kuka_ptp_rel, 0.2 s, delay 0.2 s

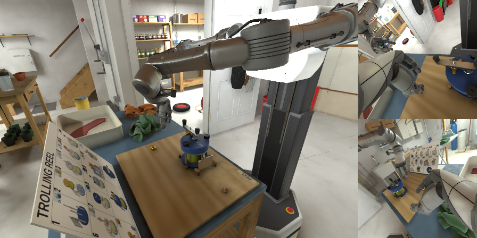R joints 33 77 -42 99 142 -51 -12, 537 -301 213, -41 71 -57, 87 50 0, 21, tips 14 25 134, 17 77 135, 7 47 80, -11 44 71. L joints 83 24 -80 70 124 -68 -75, 625 -60 174, 0 1 -100, 60 80 0, 35, tips 14 -25 134, 26 -77 135, 7 -77 135, -11 -43 71. Torso joints 804. Base. Camera 852 558 498, -39 -82 -43, -89 44 -4

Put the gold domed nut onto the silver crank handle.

R: PTP_REL {A1 0.01, A2 0.02, A3 -0.01, A4 0.06, A5 -0.01, A6 0.04, A7 0.03}
R: GRIP(20.7)
L: PTP_REL {A1 -0.51, A2 -0.74, A3 -1.02, A4 -0.65, A5 -1.82, A6 5.65, A7 6.45}
L: GRIP(35.5)
